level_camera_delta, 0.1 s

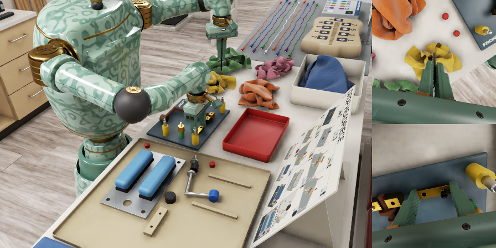R 4 713 990, 0 100 -1, -49 0 -87, 51. L 105 557 1257, -1 100 0, -99 -1 -16, 4. Base. Camera 737, -3 57 82, 100 6 0

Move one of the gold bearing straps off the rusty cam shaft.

R499501500500500500513 L500500500500500500496 B500500500
